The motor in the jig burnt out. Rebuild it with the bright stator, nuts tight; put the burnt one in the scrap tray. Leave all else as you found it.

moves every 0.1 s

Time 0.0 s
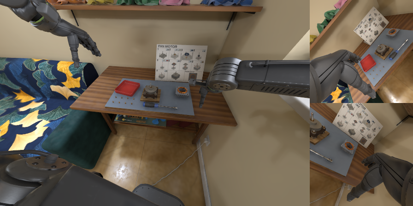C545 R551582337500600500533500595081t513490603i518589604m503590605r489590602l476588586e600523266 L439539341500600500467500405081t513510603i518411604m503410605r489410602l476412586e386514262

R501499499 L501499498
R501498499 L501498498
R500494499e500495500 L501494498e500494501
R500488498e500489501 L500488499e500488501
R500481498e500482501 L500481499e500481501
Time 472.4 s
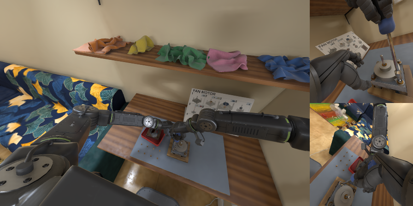C545 R526628312505600494406507534021t512521605i520554606m505555605r491536547l482535543e605556270 L526655332542589481413533464049t513492604i520430606m505430605r492466555l482467550e424590314

R499498498500434502500
R499498497499434502500e474525521
R499498497499442502500e472516522
R499498497499457502500e476505519
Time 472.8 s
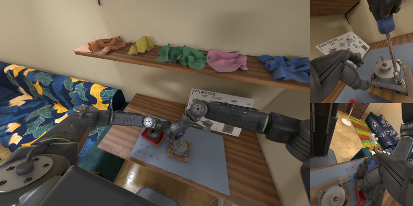C545 R526628312507600497406505466021t513521605i520554606m505555605r491536547l482535543e598563275 L526656332542589481413533464049t513492604i520430606m505430605r492466555l482467550e424591314

R499498497499475501500
hold
hold
hold
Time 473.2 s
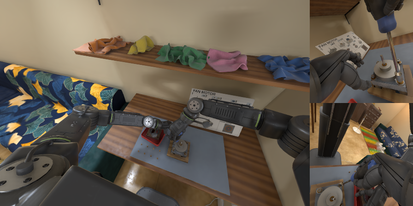C545 R526628311506600498412504452021t513521605i520554606m505555605r491536547l482535543e595563278 L526656332542589481413533464049t513492604i520430606m505430605r492466555l482467550e424590314

hold
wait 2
R500501499
R501502500
R501504500
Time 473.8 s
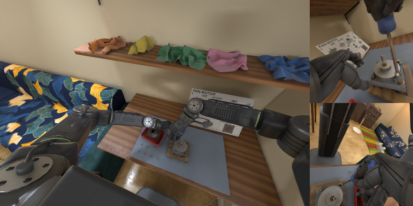C545 R526629312506600498412504452021t513521605i520554606m505555605r491536547l482535543e595563278 L526656332542589481413533464049t513492604i520430606m505430605r492466555l482467550e424590314

R500504499500501500500
R500503499500507500500
R499502499500517500500e508498494
R500502499500538499500
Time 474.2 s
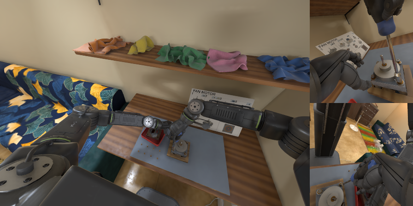C545 R526629312506600497408505462021t513521605i520554606m505555605r491536547l482535543e595564278 L526656332542589481413533464049t513492604i520430606m505430605r492466555l482467550e424591314

R500502500501556499500e525482481
R500502500501563500500t502510497
R501502500501561501500e516466487
R501502499501557502500e510472491
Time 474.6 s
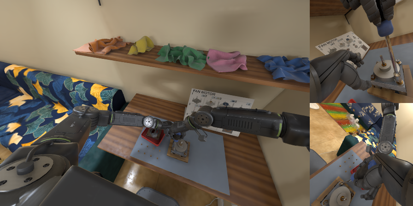C545 R526630313505600494404506527021t513521604i520554606m505556605r491536547l482535543e602556273 L526656332542589481413533464049t513492604i520430606m505430605r492466555l482467550e424591314

R499502498500555502500e511499489 Le500501500
R499502498500556502500
R499502499501560501500
R501501501502568501500
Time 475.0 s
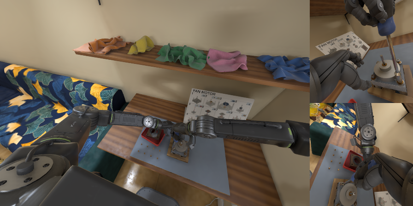C545 R526629312500600492438506578021t513521604i520554605m505556605r491536547l482535543e606558269 L526656332542589481413533464049t513492604i520430606m505430605r492466555l482467550e424591314

R501501502502571501500e487540507
R501501502502565501500
R500500501502549500500
R499497500502526500500
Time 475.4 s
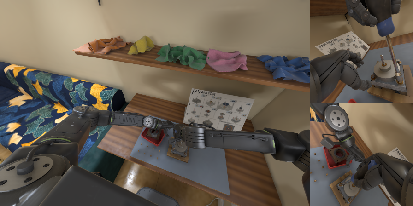C545 R526629313495600495500505600021t513521604i520553605m505555605r491536547l482535543e601569271 L526656332542589481413533464049t513492604i520430606m505430605r492466555l482467550e424591314

R499496499501505500500
R499495498501487500500
R500496498500471500500
R500498497499453500500
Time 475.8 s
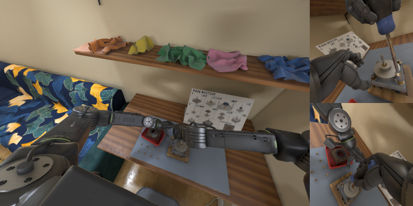C545 R526628313496600495485504599021t513520604i520553605m505555605r491536547l482535543e602569271 L526656332542589481413533464049t513492604i520430606m505430605r492466555l482467550e424591314

R500498497499439500500
R500498497500434500500
R500497498500434501500t500510498i499495498
R500497500501438502500
